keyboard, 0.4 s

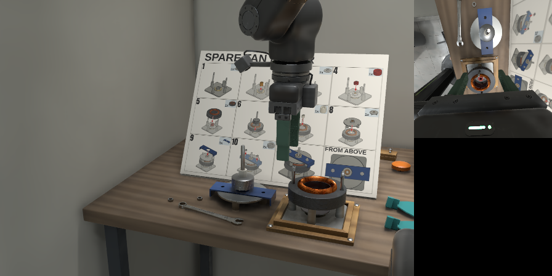R 140 254 743, 0 100 0, 38 0 93, 70. Base. Camera 383, -1 30 95, 100 2 0

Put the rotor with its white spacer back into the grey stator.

> a61 r15 w42 x46
